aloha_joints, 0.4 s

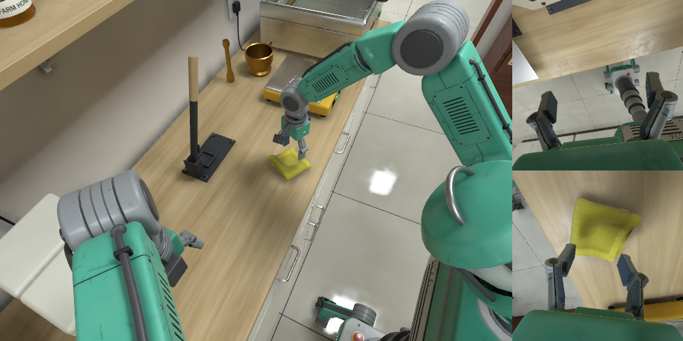R joints 140 8 -4 98 -6 -42 -70, 524 -361 76, -1 0 -100, 91 -41 -1, 64. L joints 153 16 39 83 -29 -84 35, 495 188 349, 0 0 -100, 0 -100 0, 116. Torso joints 239. Base. Camera 291 241 828, 32 -50 -80, -87 -48 -4
[2.665, 0.276, 0.680, 1.452, -0.502, -1.467, 0.608, 1.00, 2.444, 0.136, -0.065, 1.709, -0.097, -0.732, -1.213, 0.55, 0.239, 0.000, 0.000, 0.000]

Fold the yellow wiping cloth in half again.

[2.665, 0.276, 0.680, 1.451, -0.502, -1.467, 0.608, 1.00, 2.367, 0.067, -0.153, 1.599, 0.055, -0.822, -0.922, 0.42, 0.238, 0.000, 0.000, 0.000]
